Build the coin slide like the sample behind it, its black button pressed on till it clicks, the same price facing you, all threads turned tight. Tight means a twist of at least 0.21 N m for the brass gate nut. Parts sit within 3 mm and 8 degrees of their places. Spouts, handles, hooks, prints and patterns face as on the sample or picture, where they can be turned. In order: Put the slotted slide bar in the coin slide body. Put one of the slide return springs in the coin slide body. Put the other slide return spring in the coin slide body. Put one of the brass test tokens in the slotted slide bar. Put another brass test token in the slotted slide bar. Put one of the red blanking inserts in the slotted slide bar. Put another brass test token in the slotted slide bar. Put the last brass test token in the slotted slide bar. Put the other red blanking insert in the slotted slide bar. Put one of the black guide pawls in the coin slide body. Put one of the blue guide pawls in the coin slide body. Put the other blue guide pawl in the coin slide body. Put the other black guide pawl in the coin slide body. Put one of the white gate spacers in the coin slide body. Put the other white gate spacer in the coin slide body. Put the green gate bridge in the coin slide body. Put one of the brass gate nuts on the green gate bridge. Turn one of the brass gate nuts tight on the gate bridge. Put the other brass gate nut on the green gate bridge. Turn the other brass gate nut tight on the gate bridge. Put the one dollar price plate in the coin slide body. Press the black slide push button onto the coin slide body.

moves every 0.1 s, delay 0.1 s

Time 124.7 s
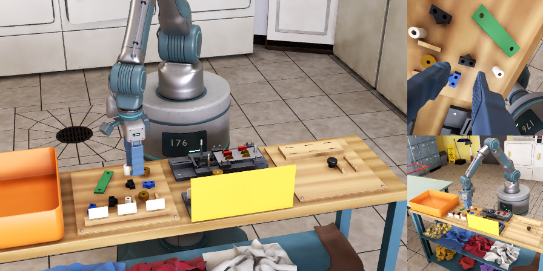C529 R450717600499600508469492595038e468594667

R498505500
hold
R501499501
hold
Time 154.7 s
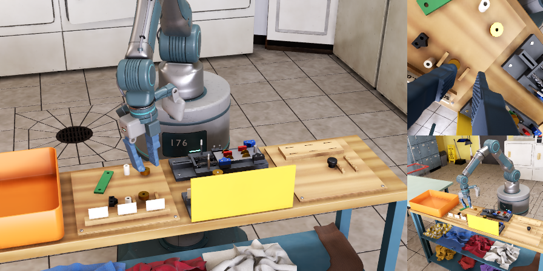C529 R462708587511599508584487553029e470597662

R458511475500528500500
R467518481499518500500
R479522488499509501500
R490519495
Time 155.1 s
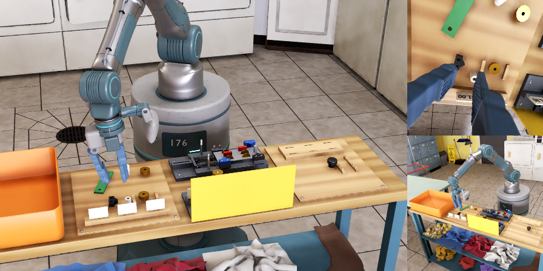C529 R445713575514599503598486512029e460606654

R498513499499500501500
R501505501
hold
R501499501
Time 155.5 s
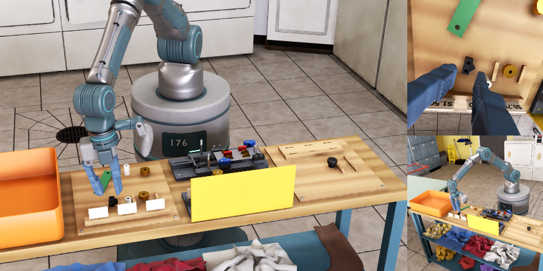C529 R442720574513599502599487510029e458609651

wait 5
R502498501
hold
hold
hold
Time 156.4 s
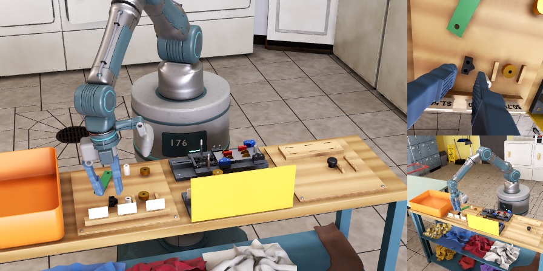C529 R442720574513599502599487510029e459609651

R503507501
R504516501
R504519501
R502515501
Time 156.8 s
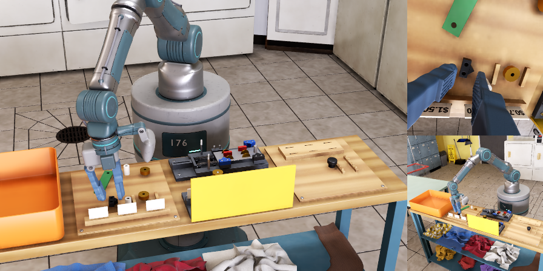C529 R443725574513599502599487510029e459610650

R501511502
R500507501
R500503501
hold
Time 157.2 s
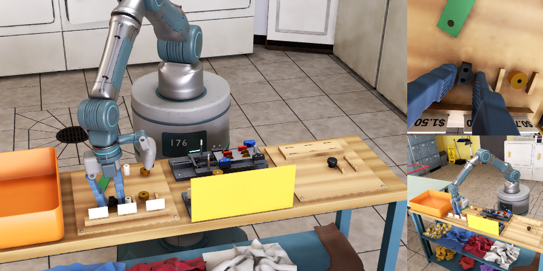C529 R443729574513599502599487510029e458613648

hold
R501499501500499500489
hold
hold
hold
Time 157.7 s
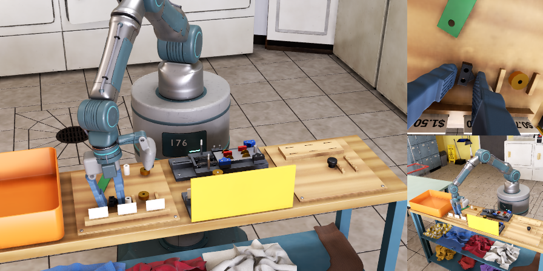C529 R443730574513599502599487511028e458613648

hold
hold
R501499501500500500494
hold
hold
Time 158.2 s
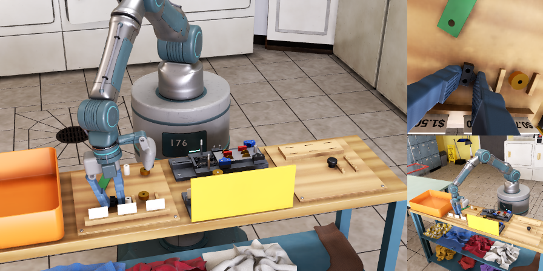C529 R443730574513599502599487511022e458613648

R501488501
R501475501
R503458503
R509450508500502500500
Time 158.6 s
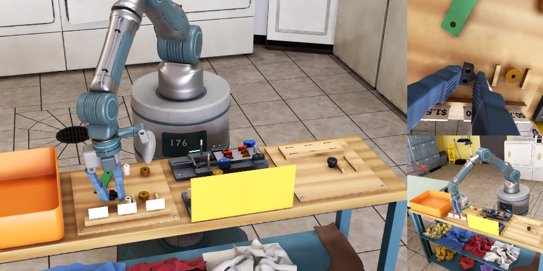C529 R444720574513599502599487511022e459608652

R526460520500507500500
R542478533500514500500
R549491538500525500500
R548496539500534499500
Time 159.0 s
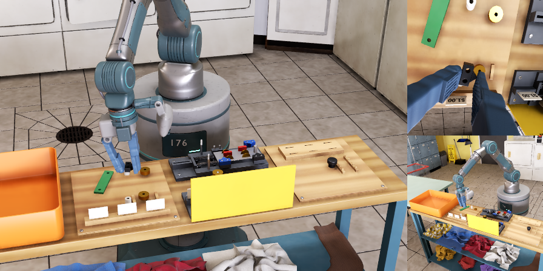C529 R459709587512599498599488489022e468594666

R546498537500539499500
R546498536500541499500
R546498536500541499500
R545499537500541499500
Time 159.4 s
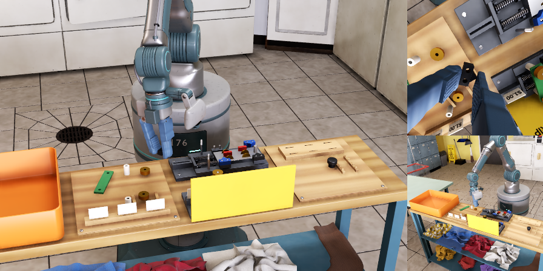C529 R475709601510599492579488441022e475587678

R545499538500540499500
R547499538500538499500
R548501538500529499500
R546505537500520499500
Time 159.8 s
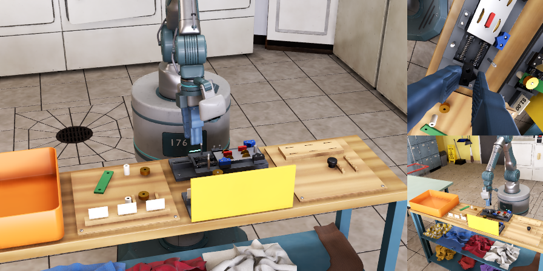C529 R495709618503599488534487407022e483580693

R533515528500510498500
R518524516501503498500
R507523506501501499500
R502516502
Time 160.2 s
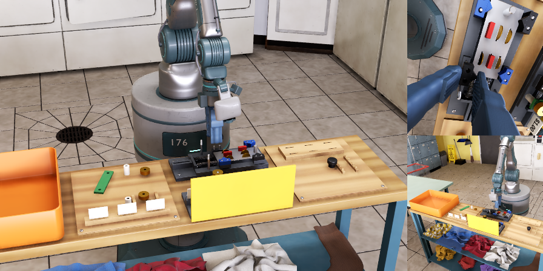C529 R506717628503599488522487403022e488580696

R500507502
hold
hold
hold
hold
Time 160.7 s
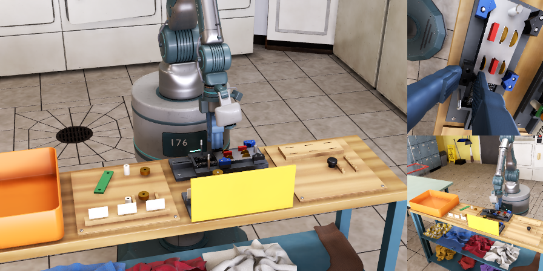C529 R507720629503599487521487403022e489581692

hold
R498499500
hold
hold
hold
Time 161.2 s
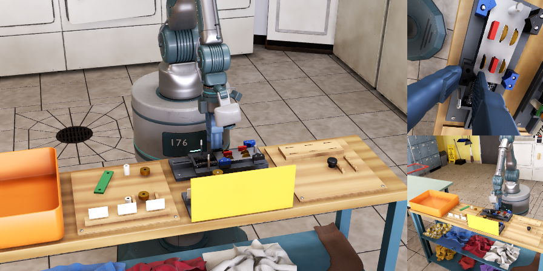C529 R506720628503599487521487403022e489581692

R500500501
R500502501
R500504501
R500504501
R500503501
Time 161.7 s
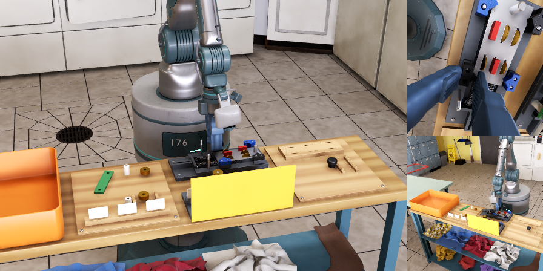C529 R506721628503599487522487403022e490581691

R500504501
R500503501
R500503501
R500503501
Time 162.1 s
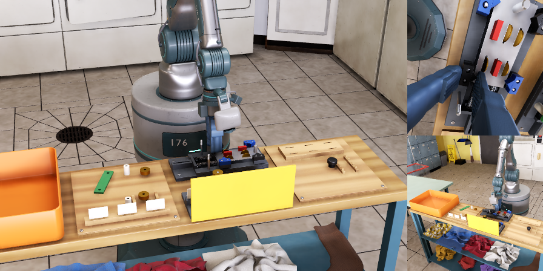C529 R506723628503599487522487403022e490582689

hold
hold
R500499501500500500510
R500499501500500500507
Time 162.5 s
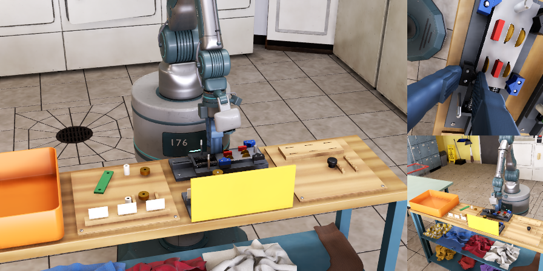C529 R506724628503599487522487403022e490582689

hold
hold
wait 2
R500498501
R500495500
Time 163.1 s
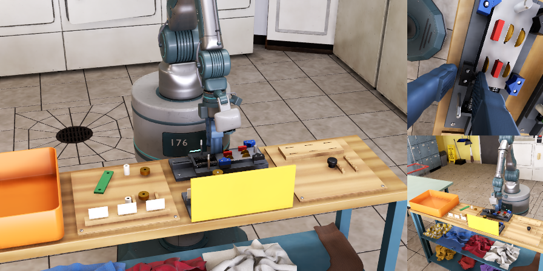C529 R506724628503599487522487403029e490582689

R499487500
R495481499500499500500
R479480495500495500500
R462484491501489500500
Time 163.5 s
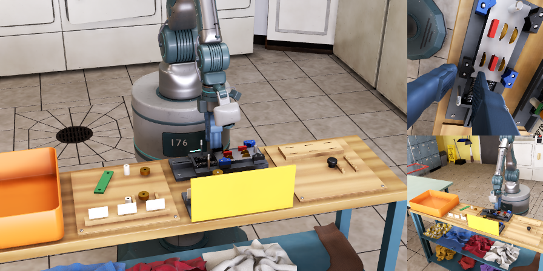C529 R505718628503599487523487404029e489581692

R453490488503478501500
R451495488503467502500
R451499489503460503500
R452499490503458503500
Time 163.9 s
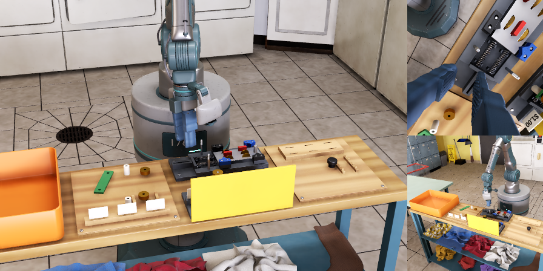C529 R485715622506600493558490419029e482581691

R453500490503458504500
R453500489503458505500
R453500488502461505500
R454501489501467504500
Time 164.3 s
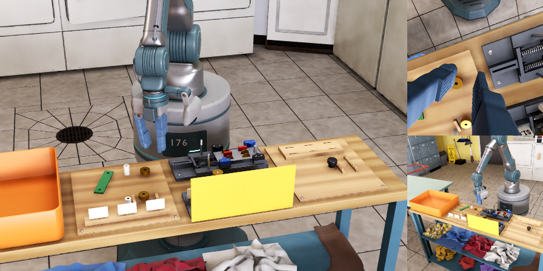C529 R465715616504600500595496468029e475584684

R459504491500478503500
R467506492500488503500
R479507495500495502500
R489507498
